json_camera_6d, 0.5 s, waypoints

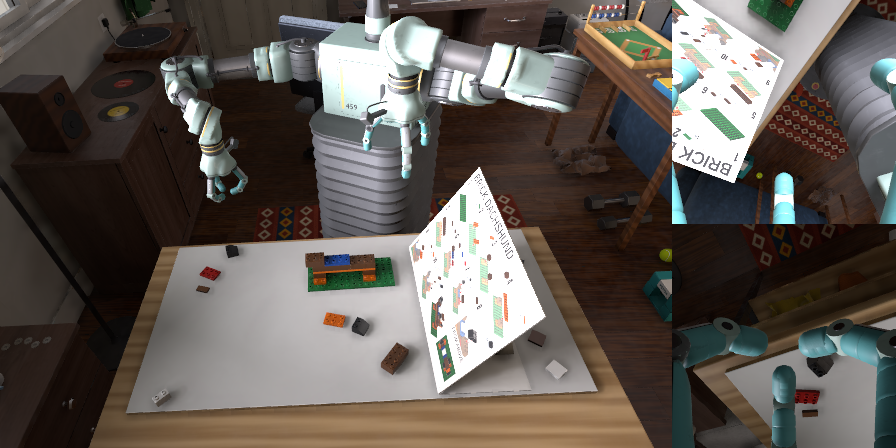R -311 -84 1255, 6 73 68, 62 51 -60, 25, tips 0 -21 133, 17 10 132, -17 10 132. L 140 -159 967, 6 73 68, -90 -26 35, 132, tips 0 74 147, 64 -37 147, -64 -37 147. Base. Camera 906, -5 -73 -68
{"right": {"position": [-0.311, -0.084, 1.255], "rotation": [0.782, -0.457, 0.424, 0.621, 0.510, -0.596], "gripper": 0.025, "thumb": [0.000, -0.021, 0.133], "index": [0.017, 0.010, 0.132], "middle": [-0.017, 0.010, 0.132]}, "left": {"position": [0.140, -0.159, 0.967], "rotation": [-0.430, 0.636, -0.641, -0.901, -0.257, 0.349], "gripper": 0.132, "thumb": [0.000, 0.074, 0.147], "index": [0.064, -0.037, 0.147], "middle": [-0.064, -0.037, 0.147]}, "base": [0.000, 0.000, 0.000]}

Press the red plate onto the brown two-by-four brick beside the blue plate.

{"right": {"position": [-0.320, 0.001, 1.203], "rotation": [0.204, -0.678, 0.706, 0.977, 0.100, -0.187], "gripper": 0.048, "thumb": [0.000, -0.032, 0.132], "index": [0.028, 0.016, 0.133], "middle": [-0.028, 0.016, 0.133]}, "left": {"position": [0.254, -0.098, 0.892], "rotation": [-0.095, 0.689, -0.719, -0.994, -0.027, 0.105], "gripper": 0.097, "thumb": [0.000, 0.060, 0.147], "index": [0.046, -0.027, 0.147], "middle": [-0.046, -0.027, 0.147]}, "base": [0.000, 0.000, 0.000]}
